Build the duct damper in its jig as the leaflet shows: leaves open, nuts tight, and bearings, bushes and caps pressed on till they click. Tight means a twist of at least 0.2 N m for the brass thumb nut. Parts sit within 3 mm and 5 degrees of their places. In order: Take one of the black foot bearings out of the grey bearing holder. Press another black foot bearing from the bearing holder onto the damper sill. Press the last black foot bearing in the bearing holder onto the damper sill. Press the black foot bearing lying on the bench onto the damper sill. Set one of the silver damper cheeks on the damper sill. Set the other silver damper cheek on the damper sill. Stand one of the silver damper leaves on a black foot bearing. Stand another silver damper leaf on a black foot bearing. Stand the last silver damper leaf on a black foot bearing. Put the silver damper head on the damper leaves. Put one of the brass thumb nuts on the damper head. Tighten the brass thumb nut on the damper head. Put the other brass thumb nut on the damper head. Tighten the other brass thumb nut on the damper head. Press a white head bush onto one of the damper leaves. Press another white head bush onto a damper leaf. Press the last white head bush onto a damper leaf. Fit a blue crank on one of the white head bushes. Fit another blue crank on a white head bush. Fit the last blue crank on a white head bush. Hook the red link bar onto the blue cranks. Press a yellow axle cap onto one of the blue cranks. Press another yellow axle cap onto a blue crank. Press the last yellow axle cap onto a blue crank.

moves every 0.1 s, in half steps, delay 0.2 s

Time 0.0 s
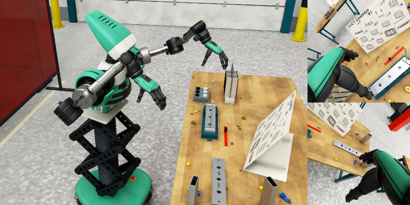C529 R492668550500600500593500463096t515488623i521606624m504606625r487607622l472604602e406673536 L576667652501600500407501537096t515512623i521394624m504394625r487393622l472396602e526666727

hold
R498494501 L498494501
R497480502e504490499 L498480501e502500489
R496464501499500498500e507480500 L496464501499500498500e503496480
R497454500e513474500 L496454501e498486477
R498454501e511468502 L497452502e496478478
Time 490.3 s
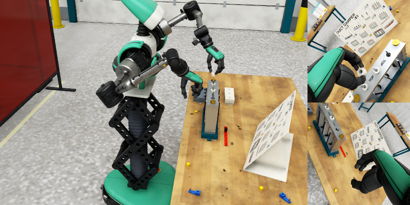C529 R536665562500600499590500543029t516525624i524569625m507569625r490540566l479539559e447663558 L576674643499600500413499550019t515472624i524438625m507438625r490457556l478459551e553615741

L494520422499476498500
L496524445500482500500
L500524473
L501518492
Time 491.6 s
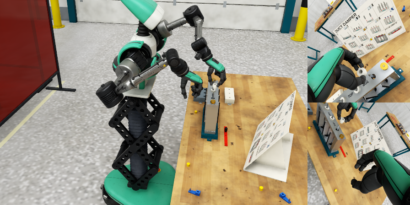C529 R536665562500600500590500543029t516525624i524569625m507569625r490540566l479539559e447664558 L575681624500600500405500533019t515472624i524438625m507438625r490457556l478459551e552617717

L497510500
L497510500
L497510500499498498500
L497508500
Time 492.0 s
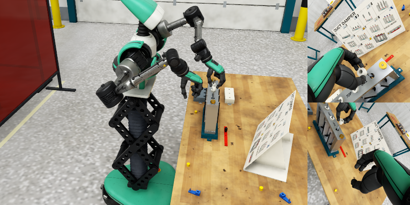C529 R536665562500600500590500543029t516525624i524569625m507569625r490540566l479539559e447664558 L574683624500600500405500533019t515472624i524438625m507438625r490457556l478459551e552618716

L497508500
L498506501
L500506500
L500506500
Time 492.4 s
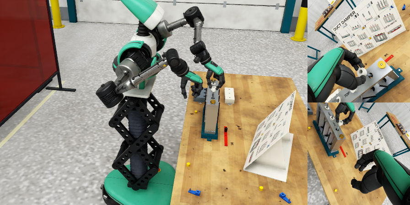C529 R536665562500600500590500543029t516525624i524569625m507569625r490540566l479539559e447664558 L574685624501600500405501532019t515472624i524438625m507438625r490457556l478459551e552618716

L500506500
L498508501
L498510501
L500512500
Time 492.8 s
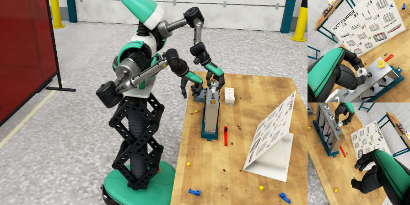C529 R536665562500600500590500543029t516525624i524569625m507569625r490540566l479539559e447664558 L574687624501600500405501532019t515472624i524438625m507438625r490457556l478459551e552619715

L500510500
L501510502
L501510502
L500510500
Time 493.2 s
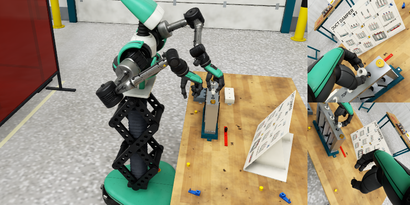C529 R536665562500600500590500543029t516525624i524569625m507569625r490540566l479539559e447664558 L574689624501600500405501532019t515472624i524438625m507438625r490457556l478459551e553620715

L500510500
L500512500e508514504
L500512500e511520504
L500510500e508518501
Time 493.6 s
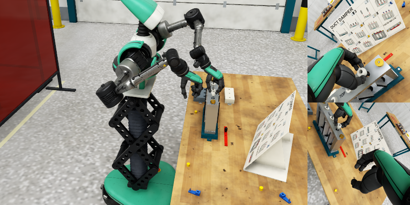C529 R536665562500600500590500543029t516525624i524569625m507569625r490540566l479539559e447664558 L574692624501600500405501532019t515472624i524438625m507438625r490457556l478459551e554622715

L500510500e506512501
L500510500e502504503
L500508500
L498508501
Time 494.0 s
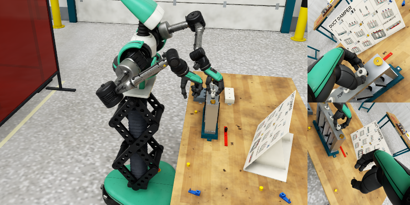C529 R536665562500600500590500543029t516525624i524569625m507569625r490540566l479539559e447663558 L574694624501600500405501532019t515472624i524438625m507438625r490457556l478459551e555625715

L500506500
L500508500
L500508500
L500510500
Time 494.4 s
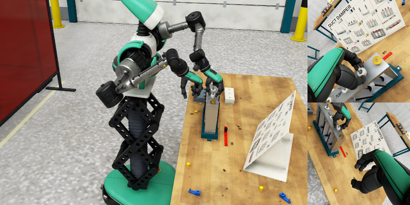C529 R536665562500600500590500543029t516525624i524569625m507569625r490540566l479539559e447663558 L574696624501600500405501532019t515472624i524438625m506438625r490457556l478459551e555625714

L500510500t503489497i499505499e506514501
L500508500e508518504
L500504500e508516507
Le505512504
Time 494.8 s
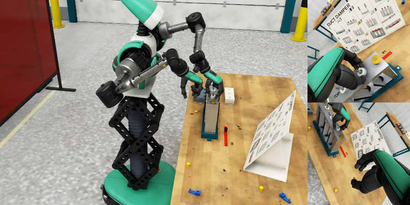C529 R536665562500600500590500543029t516525624i524569625m507569625r490540566l479539559e447664558 L574698624501600500405501532019t516472624i524438625m506438625r490457556l478459551e556628715

hold
hold
Lt500492498i500505499m499503499
L500500500t500497500i500501500m500501500
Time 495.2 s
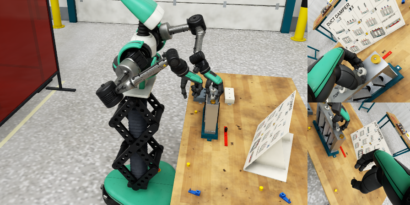C529 R536665562500600499590500543029t516525624i524569625m507569625r490540566l479539559e447664558 L574698624501600500405501532019t516472624i524437626m506438625r490457556l478459551e557629715

Lt500501500i500499500m500499500
Lt501501500i499498500
Lt501501500i500498500m500498500
Lt501502500i500497500m500497500
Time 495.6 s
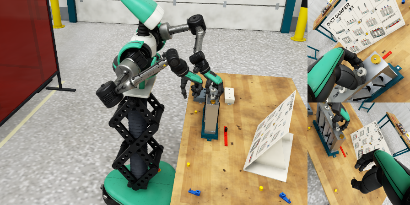C529 R536665562500600500590500543029t516525624i524569625m507569625r490540566l479539559e447664558 L574698624501600500405501532022t516474624i524436626m506437625r490457556l478459551e557629715

Lt500504500i500496500m500496500
Lm500496500
Lt499501500i500496500m500497500r500501502l500501501
Lt499499500i500498500m500498500r500502506l501502505
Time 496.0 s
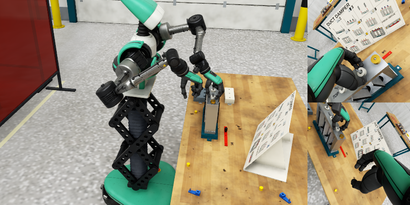C529 R536665562500600500590500543029t516525624i524569625m507569625r490540566l479539559e447664558 L574698624501600500405501532029t516476624i524433626m506433625r490457556l478459551e557629715

Lr500501505l500501504
Lr500503504l501501506
Lr500502504
L500496500l501501504
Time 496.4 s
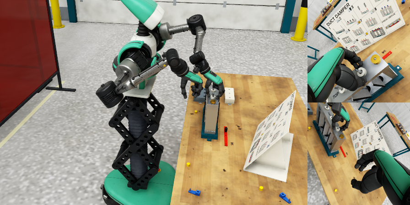C529 R536665562500600500590500543029t516525624i524569625m507569625r490540566l479539559e447664558 L574698624501600500405501532031t515476624i524430626m506431625r490459561l478460555e557629715

L500490500t500497500i500505499m500502500r500499503l500500502
L498486501t500495500i500507499m500505500
L498484501i500506500
L498488501t500496500i500504500m500505500
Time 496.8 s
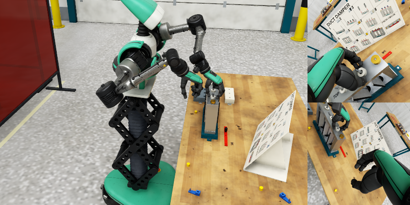C529 R536665562500600500590500543029t516525624i524569625m507569625r490540566l479539559e447664558 L574697624501600500405501532025t515474624i524434625m506433625r490460565l478461560e557629715

L500492500t500496500i500505500m500505500
Lt500496500i500505500m500505500
Lt499496500i500505500m500505500
Lt499496500i500504500m500505500
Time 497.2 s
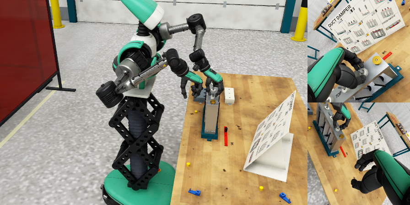C529 R536665562500600500590500543029t516525624i524569625m507569625r490540566l479539559e447664558 L573695624501600500405501532015t516469624i524440625m506438625r490460566l478461560e556628715

Lt500496500
Lt500498500m500501500
Lt500496499i499502499m500502499r500500498l501500498
L498504501t500499500i500501500m500501500r500500501l501500500
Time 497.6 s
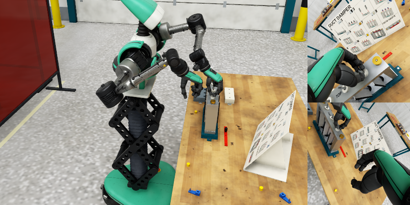C529 R536665562500600500590500543029t516525624i524569625m507569625r490540566l479539559e447664558 L573695624501600500405501532005t515464624i524444625m506444625r490460566l478461560e556628715

L498508501t500496499i500502500m500502500r500500499l500500499
L501512502i500501500m500501500r500499498l500499498
L501516502t500499500i500499500m500499500r500500501l500500501
L500522500i500498500r500500502l500500501
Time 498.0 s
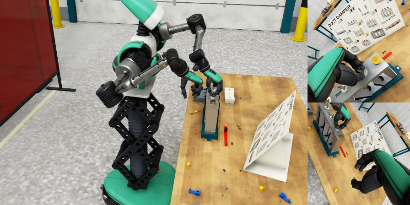C529 R536665562500600500590500543029t516525624i524569625m507569625r490540566l479539559e447664558 L573696624501600499405501532002t515462624i524446625m506445625r490460565l479461559e557629715

L501528502i500497501
L501530502
L500532503t501501500i500495501m500496501
L500528503502502503500i501493501
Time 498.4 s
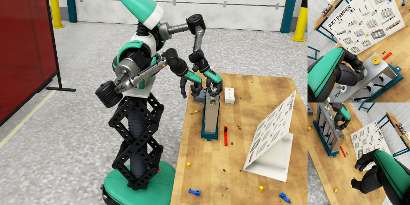C529 R536665563501600499590500543029t516525624i524569625m507569625r490540566l479539559e447664558 L573696623502600498405502532003t514463624i523446625m506445624r490460566l478461559e557629715

L500522503t502501500i501492502m500495502
L500510503i501492502m500494502
L501498502i501492503m501494503
L504492502
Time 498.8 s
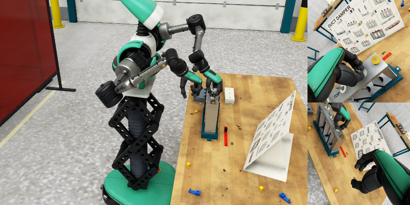C529 R536665563500600499590500543029t516525624i524569625m507569625r490540566l479539559e447664558 L573696623502600498405502533004t514463624i523445624m506444624r490460566l478461559e557629716

L503488500i501495502
L498490501t499500500i500502499m500501499
L498494501i500504499m499503499
Li500504499
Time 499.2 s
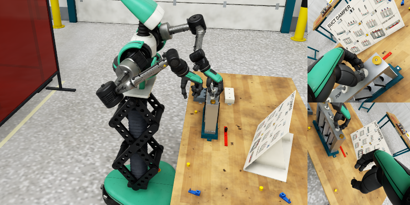C529 R536665562500600500590500543029t516525624i524569625m507569625r490540566l479539559e447664558 L574695624501600499405501533012t516465624i524437627m507439627r490460566l478461559e557629716

hold
hold
Rt499496501i499506501m499496498
Rt499485503i498518503m498483486
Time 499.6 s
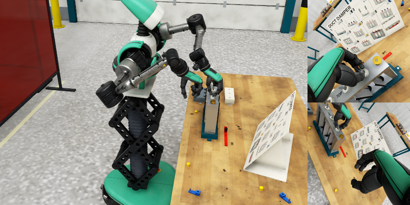C529 R536665562500600500590500543029t516525624i524569625m507569625r490540566l479539559e447664558 L573694624501600499405501533008t515464624i524442626m506442626r490460566l478461559e557629716

Rt499473501i494528501m499476469
Rt500470498i493528497m501481461
Rt500479497m501494470
Ri497508497m501499485
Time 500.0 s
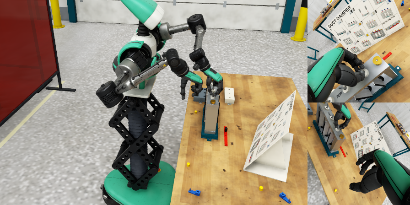C529 R536665562500600500590500543052t515504626i519594627m505547601r490540566l479539559e447664558 L573694624501600499405501533008t515464624i524442625m506442626r490460566l478461559e557629716

Rt500496499m500499494
Rm500500495
hold
hold
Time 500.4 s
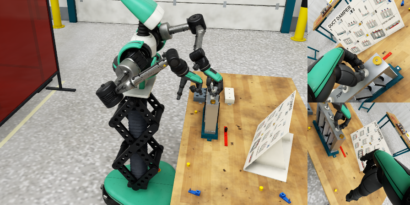C529 R536665562500600500590500543070t515488623i515603625m506543578r490540566l479539559e447664558 L573694624501600499405501533008t515464624i524442625m506442626r490460566l478461559e557629716

hold
R508504501500504500500t500502501i500497501 L500492500e496490498
R517512502500512500500t500508502i500492501 L500484500
R531524504500524500500t500512501i500488500 L501472504
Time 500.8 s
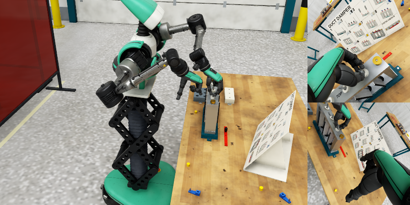C529 R537665562500600500591500541069t515489623i515601625m506544574r490540566l479539559e447663558 L573693624501600499405501533008t515464624i524442625m506442626r490460566l478461559e557628716

R545536506500534500500t500513501i500490500 L498462511
R561548511499544498500i500490500 L499456528500502500500
R572558513499554498500i500488500 L500458547500504500500
R581562514499560498500t500503498i500490499 L501466574501506502500e503478578
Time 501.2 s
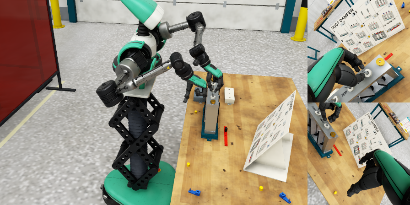C529 R546673563500600500598500519047t515503626i515588626m506544574r490540566l479539559e448662557 L573687626501600499406501533008t515464624i524442625m506442626r490460566l478461559e556625720

R584564515499562498500t500507499i500490499 L501474594501508502500e501482597
R584564515499560498500t500510500i500490500 L501480607500508500500e497490615
R582564513496560498500t500511500i500496500 L500484613501510502500e488498624
R581562511496562498500t500511500i500496500 L499484616501510502500
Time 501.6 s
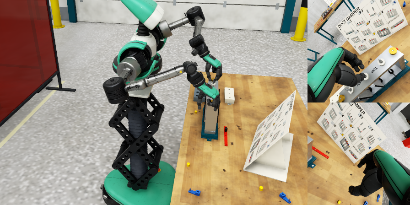C529 R564686566499600501597501476034t515510624i515574625m506544574r490540566l479539559e458655554 L573681645501600499407501538008t515464624i524442625m506442626r490460566l478461559e556621740

R581564511498562497500t500510500 L498486617501510502500
R582564513498562497500t500501500i500495500 L499486616501510502500
R584564512497562500500t501508498i501487497m500500498r500500498l500500498e634470522 L499486616501510502500e444526622
R583564510497562500500t500503500i500499500m500499500r500499500l501500500e638478537 L499486616501510502500e433534618
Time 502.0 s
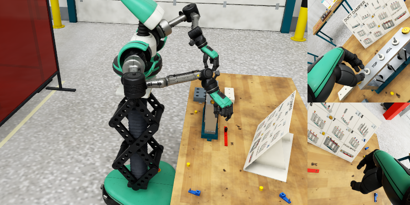C529 R581700569500600501577501436021t515521625i515570625m506544574r490540566l479539559e481648553 L573677669501600499410501544008t515464624i524442625m506442626r490460566l478461559e550624767

R583562510496562498500t501509498i501495499m500500499r500500499l501500500e636492551 L498486617501510502500e423544611
R581562511496560498500t499499501i499506502m500500501r500500501l500500501 L498486617501510502500e413550601
R577560509497558500500 L499486616501510502500
R566552508497550500500i499505501 L499484616501510502500
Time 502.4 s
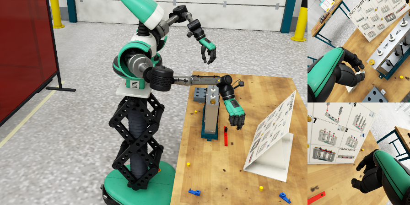C529 R599714572500600501542501409011t516528623i516564625m506543573r490540565l479539559e510646563 L572675694501600499414501551008t515464624i524442625m506442626r490460566l478461559e533633791

R553542508499540498500t500499500 L499486616501512502500
R536528505499528498500 L498486614501512502500
R521516504499516498500 L499486616501510502500
R510506503499506498500 L498484617501510502500
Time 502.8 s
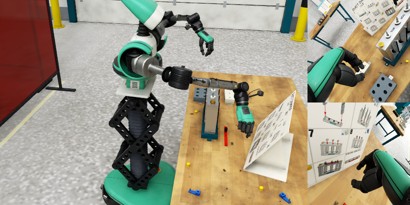C529 R610723573499600501513501401017t515524624i515569626m506543574r490540566l478539559e527652577 L572672719501600499418501557008t515464624i524442625m506442626r490460566l478461559e512647805

R503500500499502498500 L498484617501510502500
L499486616501510502500e439544506
L502486616501510502500e456538501
L501486614501510502500e464530499
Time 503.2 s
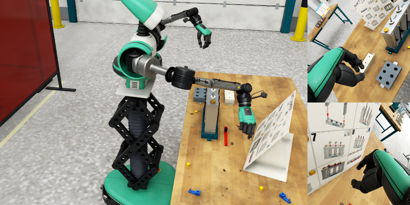C529 R612724574500600500510500400017t515524624i515569626m506543574r490540566l478539559e528653579 L571669743500600499422501563008t515464624i524442625m506442626r490460566l478461559e496658808

L501486612501510502500e476520498
L501488597503508500500
L499490578503506500500
L500494553501504502500
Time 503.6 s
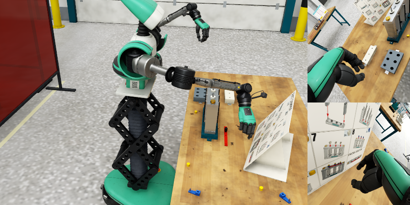C529 R612724574500600500510500400017t515524624i515569626m506543574r490540566l478539559e528653579 L571666766500600500427501568008t515464624i524442625m506442626r490460566l478461559e489663807

L501494532500504500500
L501498514
hold
hold
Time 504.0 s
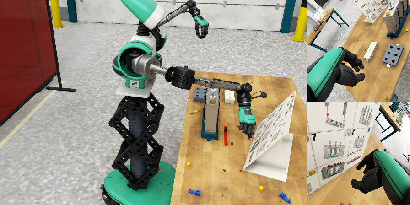C529 R612724574500600500510500400017t515524624i515569626m506543574r490540566l478539559e528653579 L571665774500600500429500570008t515464624i524442625m506442626r490460566l478461559e489663807

hold
B501499497
B502497487
B504495472
B506492458
